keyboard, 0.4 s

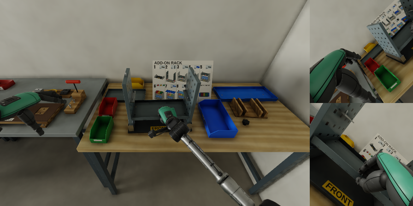R 35 525 512, -10 85 51, -24 -52 82, 0, tips 15 42 123, 21 55 125, 3 52 125, -12 50 121, -28 51 110. L -344 320 322, 11 93 36, -29 38 -88, 96, tips 15 12 123, 21 -106 124, 4 -106 125, -13 -107 122, -28 -104 102. Base. Head 0 38. Camera 634, 0 64 77, 100 0 0

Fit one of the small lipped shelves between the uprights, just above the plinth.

R> f14 s1
